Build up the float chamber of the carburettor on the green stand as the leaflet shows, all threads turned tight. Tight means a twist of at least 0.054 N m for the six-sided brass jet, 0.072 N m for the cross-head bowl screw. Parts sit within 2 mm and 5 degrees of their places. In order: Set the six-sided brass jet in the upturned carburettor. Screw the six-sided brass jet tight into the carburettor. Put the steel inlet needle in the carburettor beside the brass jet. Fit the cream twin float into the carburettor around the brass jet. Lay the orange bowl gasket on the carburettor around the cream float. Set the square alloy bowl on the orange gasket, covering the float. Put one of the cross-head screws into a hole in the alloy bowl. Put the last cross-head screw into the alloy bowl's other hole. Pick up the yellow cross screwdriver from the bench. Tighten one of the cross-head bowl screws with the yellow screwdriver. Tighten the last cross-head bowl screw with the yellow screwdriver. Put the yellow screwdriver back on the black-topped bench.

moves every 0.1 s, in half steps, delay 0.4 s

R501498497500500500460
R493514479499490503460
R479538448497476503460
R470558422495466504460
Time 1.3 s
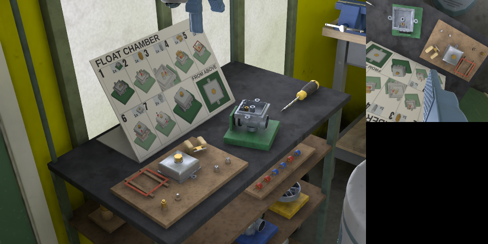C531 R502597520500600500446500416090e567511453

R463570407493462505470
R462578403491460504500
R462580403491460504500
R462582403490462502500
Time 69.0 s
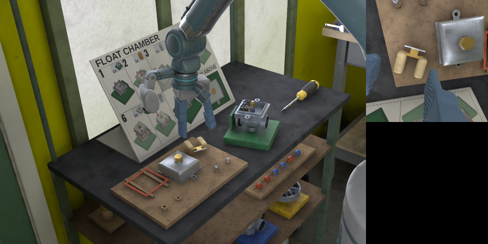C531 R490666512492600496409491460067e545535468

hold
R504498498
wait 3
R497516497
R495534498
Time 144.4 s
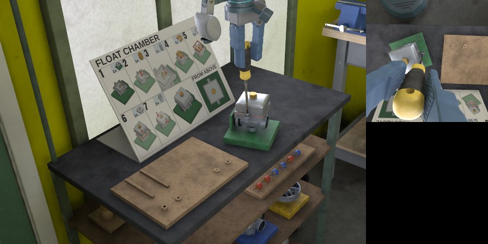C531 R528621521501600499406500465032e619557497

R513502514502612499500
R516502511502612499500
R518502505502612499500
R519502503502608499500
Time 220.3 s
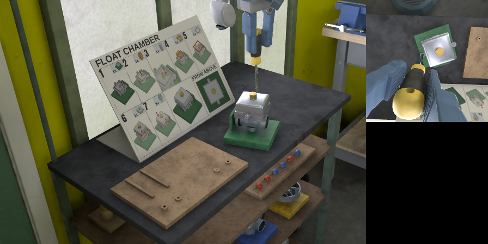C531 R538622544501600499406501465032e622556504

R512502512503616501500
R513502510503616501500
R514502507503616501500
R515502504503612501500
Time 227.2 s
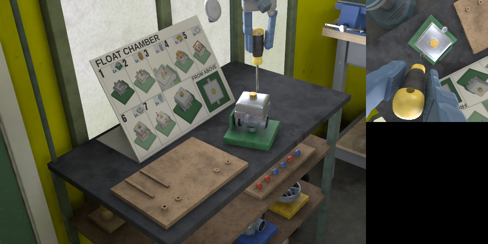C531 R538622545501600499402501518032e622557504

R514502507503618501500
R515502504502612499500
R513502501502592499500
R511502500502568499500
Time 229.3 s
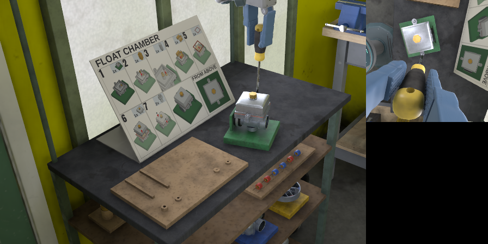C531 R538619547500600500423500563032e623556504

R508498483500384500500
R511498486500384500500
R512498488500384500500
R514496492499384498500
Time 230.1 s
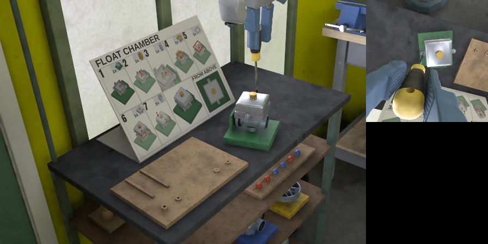C531 R540619541500600500458500409032e626555501

R516498506500384500500
R515498509500384500500
R511500510500388500500
R509504509502408499500
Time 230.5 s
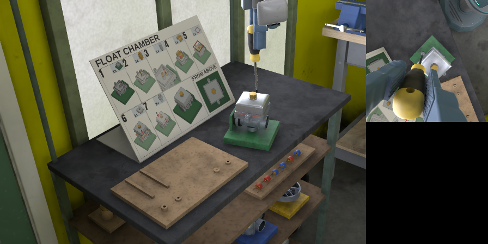C531 R542619541500600499530499405032e628554501

R506506508502432499500
R503504503500464500500
R503502501500488500500
hold
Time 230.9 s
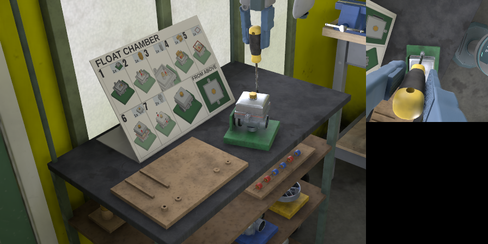C531 R545619543500600499591500458032e629554501

hold
hold
R501498497
R499500498
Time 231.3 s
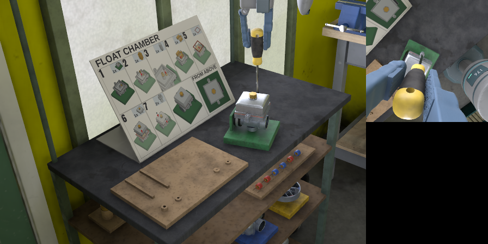C531 R545621544501600500598499480032e629554501

R499502498501498502500
R502502499
R504504498
R502506499498504501500
R501504497500522500500
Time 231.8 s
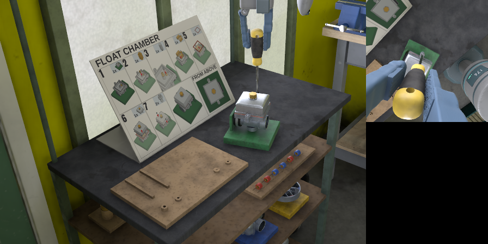C531 R545621544500600500598500480032e629554501

R499504494500544500500
R496504491500572500500
R493504490500594500500
R491504489500604500500
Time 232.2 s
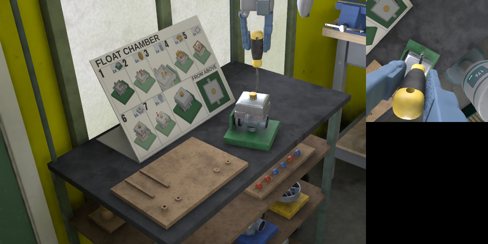C531 R545622544500600500597500474032e629554501

R490504491501606502500
R489504494499606503500
R488504497499606503500
R488502499500606500500
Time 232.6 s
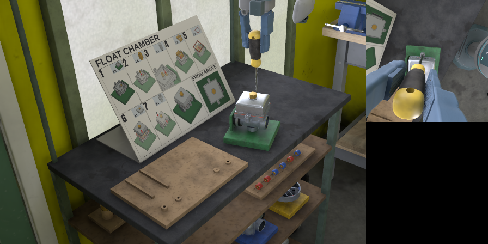C531 R544622542501600500570500429032e628554501

R488502499500606500500
R490502502501606502500
R491502504499606503500
R491502509499606503500
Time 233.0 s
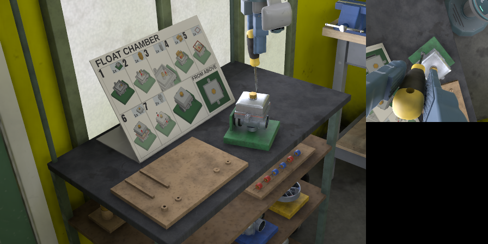C531 R541622541500600500501500400032e626555501

R491502509499602503500
R494502507499584503500
R498502505500562504500
R499502503500534504500
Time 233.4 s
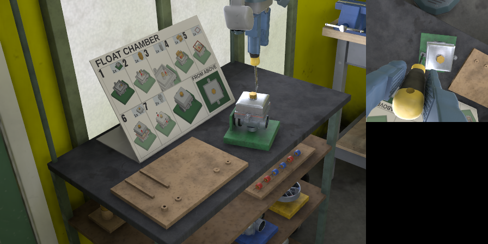C531 R538622542501600501430501428032e624556502

hold
R499502498499502503500
R499502498
R499502498499504503500
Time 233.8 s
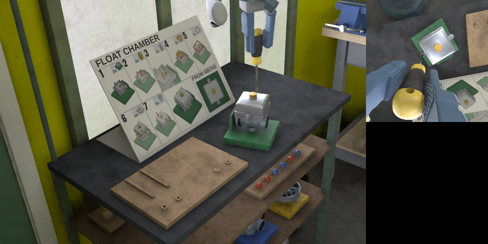C531 R538622544501600501403501476032e622556503

R500502500499518503500
R499502503500534504500
R501502506500556504500
R500502509500572504500
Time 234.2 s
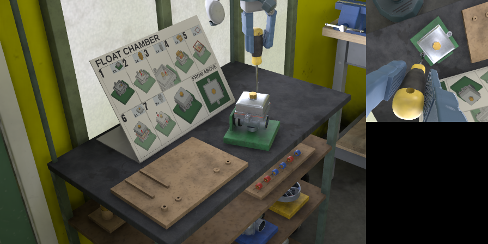C531 R537622544502600501403502477032e622557503

R501502506500566504500
R500502504500548504500
R501502502502526504500
hold
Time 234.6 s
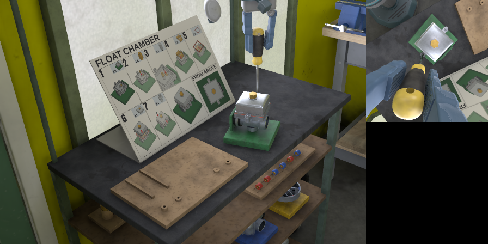C531 R537622545501600500400501508032e622557504

hold
R501502502500518504500
R502502504500538504500
R502502505502558504500
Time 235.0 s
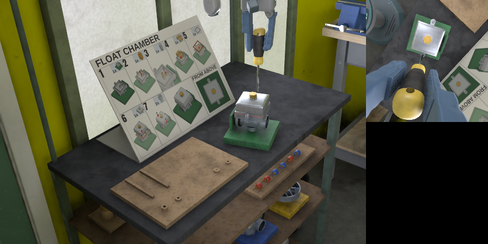C531 R538622546501600500407501537032e622557504

R505502507502570504500
R505502507502566504500
R504500505502550504500
R503500501503526501500
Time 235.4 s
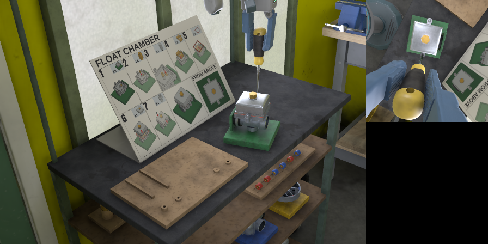C531 R538622547501600499415501553032e622557505

hold
hold
R503500501502500504500
hold
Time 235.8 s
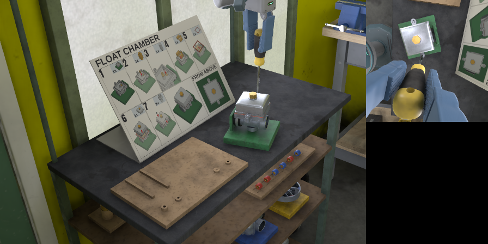C531 R539622548501600499445501583032e622557505

hold
R501500502503518501500
R503500503503538501500
R508500503503558501500
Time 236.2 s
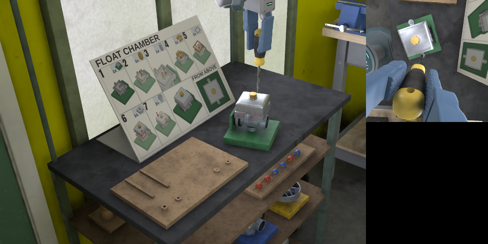C531 R539622548500600499445501584032e623556505

R510500502503570503500
R510500502503566501500
R507500501503550501500
R504500500503528501500
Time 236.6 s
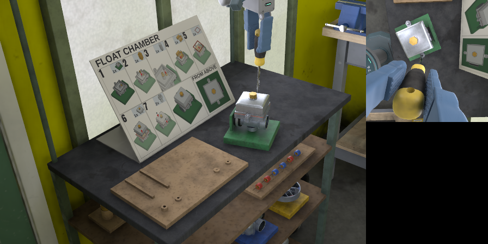C531 R540622548501600499461501592032e623556505

hold
hold
hold
R504500500501524502500
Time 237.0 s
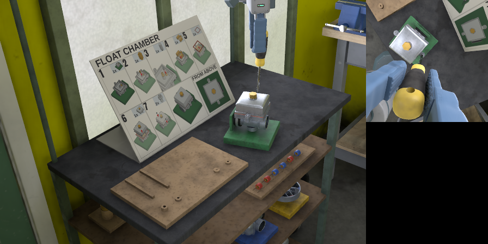C531 R541622548500600499501501600032e624556504

R508500499501544502500
R506500499501534502500
R502500499500514500500
hold
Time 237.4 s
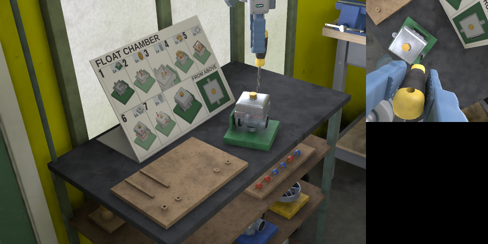C531 R541622548500600500504500600032e625556504

R502500499
hold
R502498499501494502500
R500494500501488502500
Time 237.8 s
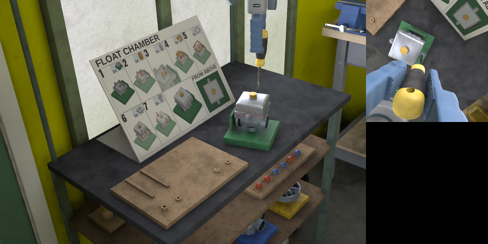C531 R542622548500600499523501597032e625556504

R500486500500488500500
R500478500500492500500
R502472499
R504470498
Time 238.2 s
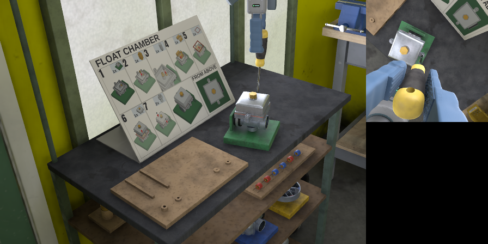C531 R542622548500600499520501598032e625555504

R502478499
hold
hold
hold
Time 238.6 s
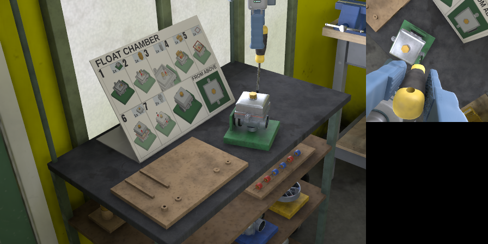C531 R542618549500600500515500599032e625556504

R518486512492488501500
R534478528481474506500
R555500550468462512500
R567532562462454517500
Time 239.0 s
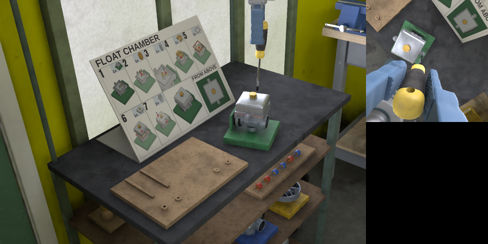C531 R541616549500600499515501599032e625556504

R571556567460454524500
R570562563463458530500
R568566560467462534500
R563568559469466540500
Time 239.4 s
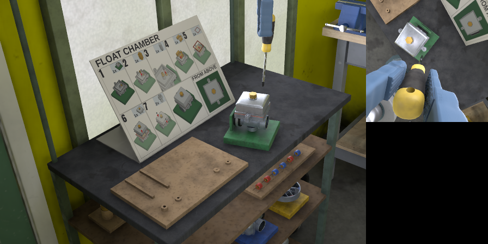C531 R550616556496598482493517598032e627556511

R561572558470472546500
R558574557472476552500
R555576555476480559500
R553576551478482564500
